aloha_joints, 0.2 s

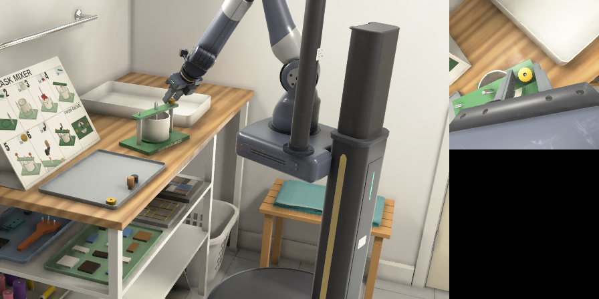R joints -28 32 119 -105 20 -48, 469 135 138, 63 -4 -77, -6 -100 1, 37. Torso joints 538. Base. Camera -926 1541 769, 59 -72 -38, -76 -65 7
[-0.494, 0.552, 2.079, -1.840, 0.358, -0.841, 0.34, 0.538, 0.000, 0.000, 0.000]

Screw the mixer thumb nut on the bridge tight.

[-0.466, 0.534, 2.030, -1.389, 0.299, -1.318, 0.34, 0.538, 0.000, 0.000, 0.000]
